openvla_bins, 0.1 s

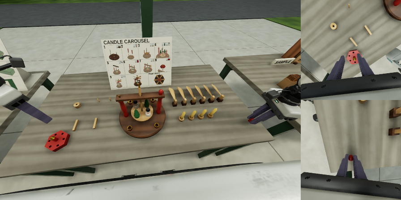R 525 101 515, 0 62 78, 15 -78 61, 17. L -429 67 397, 0 62 78, 91 32 -25, 46. Base. Head -6 52. Camera 501, 0 -62 -78

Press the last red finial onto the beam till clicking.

112 121 120 128 128 128 3 128 128 128 128 128 128 91 128 128 128 128 128
